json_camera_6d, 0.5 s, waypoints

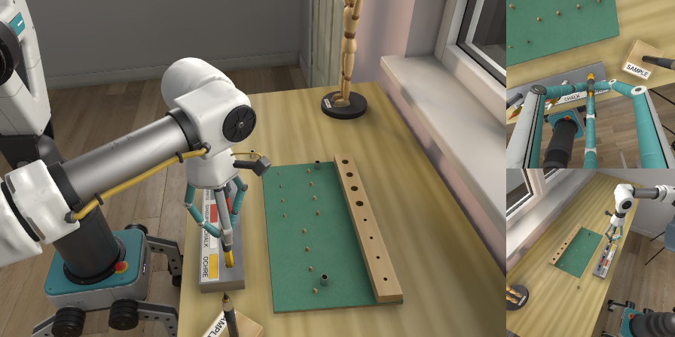R -53 118 710, 7 76 65, -67 52 -53, 11, tips 0 -12 198, 11 6 198, -10 6 199. Base. Camera 1411, -8 -76 -65
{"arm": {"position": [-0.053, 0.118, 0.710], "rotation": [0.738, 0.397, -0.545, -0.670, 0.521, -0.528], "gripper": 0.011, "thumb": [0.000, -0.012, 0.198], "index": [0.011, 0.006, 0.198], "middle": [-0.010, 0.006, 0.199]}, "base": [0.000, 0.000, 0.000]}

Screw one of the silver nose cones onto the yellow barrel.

{"arm": {"position": [-0.052, 0.118, 0.710], "rotation": [0.324, 0.597, -0.734, -0.943, 0.271, -0.196], "gripper": 0.000, "thumb": [0.000, 0.000, 0.194], "index": [-0.007, -0.004, 0.191], "middle": [0.008, -0.004, 0.191]}, "base": [0.000, 0.000, 0.000]}
